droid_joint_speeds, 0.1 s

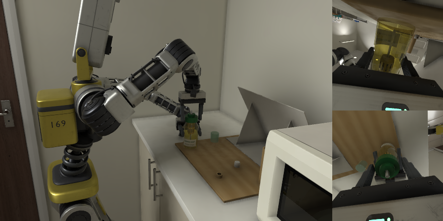R joints 125 -1 -130 74 -42 69 156, 478 9 1062, 0 0 -100, -97 22 0, 71. L joints 82 26 -114 63 8 69 -116, 477 1 990, -30 -94 -14, 95 -31 0, 68. Torso joints 444. Base. Camera -68 -926 1428, 39 87 -30, 91 -41 1

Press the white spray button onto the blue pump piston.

[0.12, 0.35, 0.13, 0.13, -0.17, 0.10, -0.71, 0.35, 0.00, -0.01, 0.00, -0.01, 0.00, 0.00, 0.00, 0.48, -0.001, 0.000, 0.000, 0.00]
